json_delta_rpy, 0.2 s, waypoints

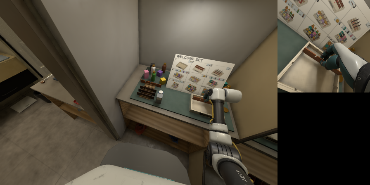R 594 -409 74, 5 -1 -100, 99 -13 5, 0, tips 14 39 124, 23 53 125, 6 53 126, -10 43 55, -22 42 50. Base. Camera 78 11 658, 64 13 -76, 20 -98 -1

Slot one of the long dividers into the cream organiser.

{"arm": {"position": {"x": 0.0, "y": 0.0, "z": -4.0}, "thumb": {"thumb_x": 1.1, "thumb_y": 14.8, "thumb_z": -5.6}, "index": {"index_x": -1.3, "index_y": -6.9, "index_z": -2.8}, "middle": {"middle_x": -0.3, "middle_y": -8.2, "middle_z": -4.1}, "ring": {"ring_x": -0.3, "ring_y": -0.6, "ring_z": 0.4}, "little": {"little_x": 0.6, "little_y": 0.0, "little_z": 0.5}}}
